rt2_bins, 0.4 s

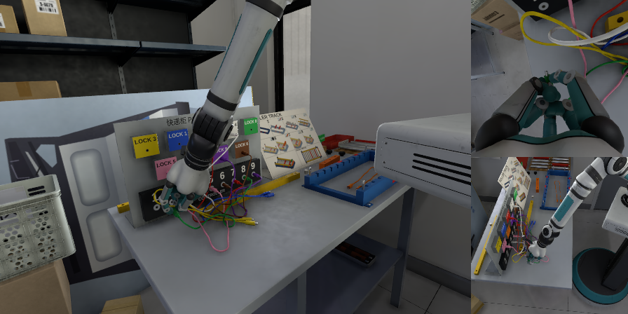R 457 525 104, 32 40 -86, -64 -57 -51, 24, tips 0 17 121, 10 -1 145, -15 -20 75, 12 -15 97, -12 -6 146. Base. Camera -130 504 386, 94 -23 -27, -26 -96 -7

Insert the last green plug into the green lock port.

0 131 119 128 125 126 92 204 128 128 128 128 128 128 128 128 128 128 128 128 128 128 128 128 128 128
